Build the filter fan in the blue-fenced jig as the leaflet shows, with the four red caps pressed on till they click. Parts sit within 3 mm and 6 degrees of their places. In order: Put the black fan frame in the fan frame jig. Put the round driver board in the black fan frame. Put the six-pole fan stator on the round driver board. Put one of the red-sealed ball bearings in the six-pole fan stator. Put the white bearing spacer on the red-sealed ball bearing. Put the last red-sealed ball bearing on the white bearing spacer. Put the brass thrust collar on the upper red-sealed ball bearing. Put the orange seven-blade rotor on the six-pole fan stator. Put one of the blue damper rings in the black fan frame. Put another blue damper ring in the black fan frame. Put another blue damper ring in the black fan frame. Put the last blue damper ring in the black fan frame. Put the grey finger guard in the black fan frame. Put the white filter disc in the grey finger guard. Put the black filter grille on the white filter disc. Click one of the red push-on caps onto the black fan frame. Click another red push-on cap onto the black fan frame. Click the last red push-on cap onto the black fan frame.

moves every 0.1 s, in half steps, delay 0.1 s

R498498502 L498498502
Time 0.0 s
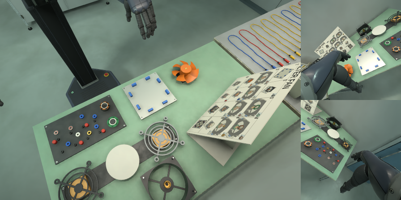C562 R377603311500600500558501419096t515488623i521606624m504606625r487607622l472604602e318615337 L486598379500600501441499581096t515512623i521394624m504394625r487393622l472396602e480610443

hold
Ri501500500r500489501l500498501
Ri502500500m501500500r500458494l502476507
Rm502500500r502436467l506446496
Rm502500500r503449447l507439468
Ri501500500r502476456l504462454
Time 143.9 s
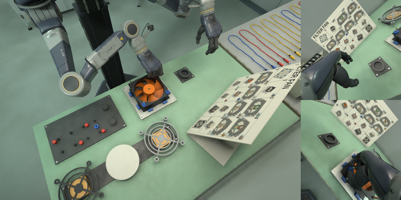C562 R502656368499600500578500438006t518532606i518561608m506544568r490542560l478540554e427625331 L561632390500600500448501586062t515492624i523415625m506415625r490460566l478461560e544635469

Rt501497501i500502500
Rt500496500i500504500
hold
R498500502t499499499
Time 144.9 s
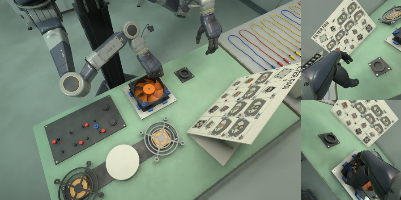C562 R502656368500600500578500438011t518529606i517566608m506544568r490542560l478540554e427625331 L561632390500600500448501586062t515492624i523415625m506415625r490460566l478461560e544635469

R492466496500502500500m500500501r500500501l500500501
R484470488500506500500m500500503r500500502l500500502
R466476468500512500500t499500500m500500505
R450482450500518500500i500499500r500500502l500500502e454498478
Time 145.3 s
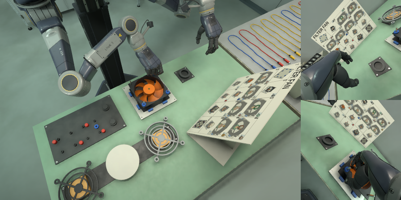C562 R501650366499600500577500436011t518529606i517566608m506544569r490542561l478540555e428622330 L561632391500600500448501586062t515492624i523415625m506415625r490460566l478461560e544635469

R436488438500526500500m500500503r500500502e440502476
R428490430500530500500l500500502e432508480
R426492428500532500500r500500502e426494476
R426496428500534500500e424462470
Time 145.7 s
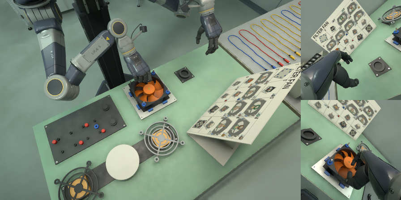C562 R488647353500600500564500423011t517529606i517566608m507543574r490542564l478540558e415623325 L561632390500600500448501586062t515492624i523415625m506415625r490460566l478461560e544635469

R428498430500536500500r500499501l501499501e422440468
R430498432500536500500r500499501e420428472
R430498432500534502500e420424480
R428500432500534502500e424446494
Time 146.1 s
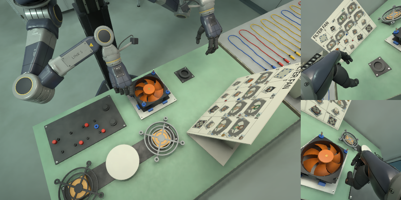C562 R472646337501600500541500409011t517529606i517565608m507543574r490541565l479539559e397612319 L561632390500600500448501586062t515492624i523415625m506415625r490460566l478461560e544635469

R428504430500536500500e426476506
R428506430500536500500e426496512
R430510432500534500500e434508518
R434514436500530500500e436508520
